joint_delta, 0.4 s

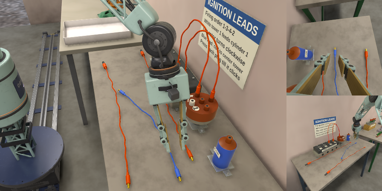R joints 40 50 79 -20 36 -104, 760 -711 124, 9 -33 -94, -97 18 -16, 34. Torso joints 150. Camera 539 -1132 712, 20 74 -64, 97 -26 0

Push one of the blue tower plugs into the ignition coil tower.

R493560418460575439500
